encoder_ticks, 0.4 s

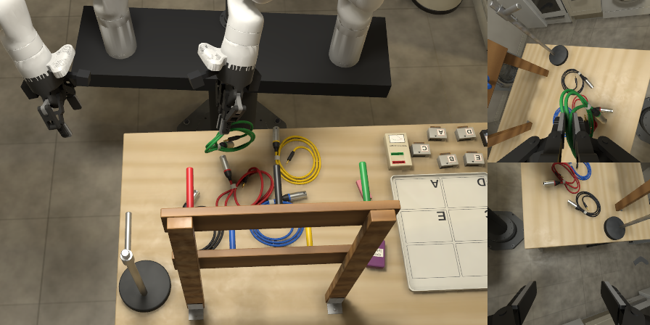R joints -33 9 -17 106 -23 56 119, 479 -347 1028, 28 30 -91, 96 -3 29, 85. L joints 46 14 4 92 17 46 19, 506 -1 1086, 50 -16 -85, -83 -36 -42, 10. Camera 1172 37 2215, -45 0 -89, -3 100 2
1668,2156,1850,3252,1789,2683,3398,85,2577,2207,2088,3092,2239,2575,2269,10

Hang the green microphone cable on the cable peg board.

1668,2156,1849,3252,1789,2683,3398,85,2497,2119,2093,3099,2230,2568,2445,0
